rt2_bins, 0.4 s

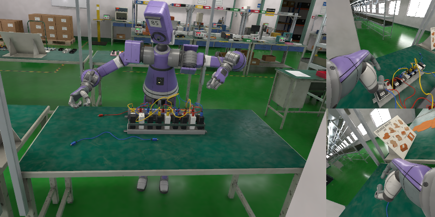R 588 -364 168, 70 51 -50, 54 -84 -10, 11, tips 17 29 107, 18 65 108, 7 43 74, -10 40 66. L 416 279 278, -5 -56 -82, -100 6 2, 9, tips 17 -30 107, 18 -64 108, 6 -43 74, -10 -40 66. Base. Camera 1692 84 692, -91 -3 -40, -6 100 7

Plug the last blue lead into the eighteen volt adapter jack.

0 142 126 111 122 159 81 227 128 128 128 128 128 128 128 128 128 128 128 128 128 128 128 128 128 128 231 128 128 128 128 128 128 128 128 128 128 128 128 128 128 128
